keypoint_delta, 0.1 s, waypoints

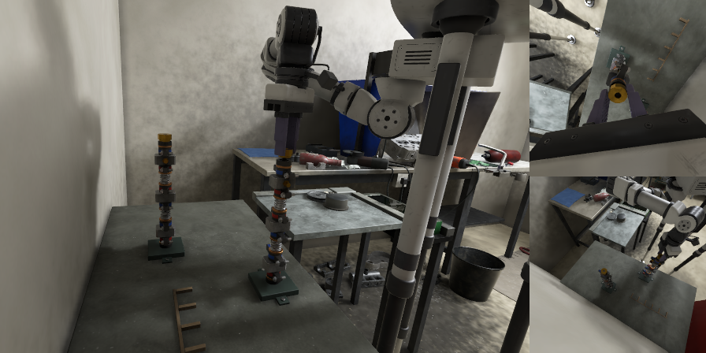R 49 88 582, 0 100 0, -59 0 -81, 31. Base. Camera 1167, 2 25 97, 100 -8 0

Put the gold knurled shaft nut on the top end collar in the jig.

R500502500490501460509500540 B500499500
